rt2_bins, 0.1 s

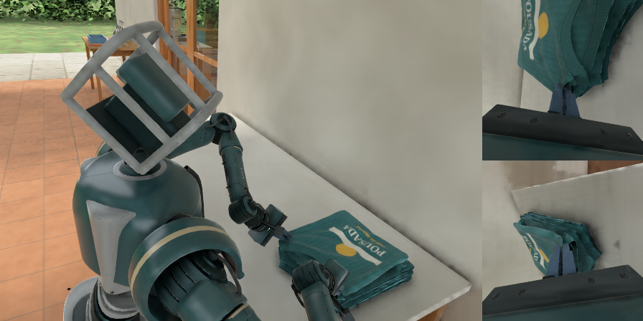R 456 -193 96, 71 20 -67, -67 -8 -74, 3. L 452 31 98, 75 -4 -66, -66 -2 -75, 4. Base. Camera -84 -600 757, 44 78 -45, 88 -47 6

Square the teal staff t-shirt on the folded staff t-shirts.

0 128 128 128 128 128 128 247 128 128 128 128 128 128 255 128 128 128
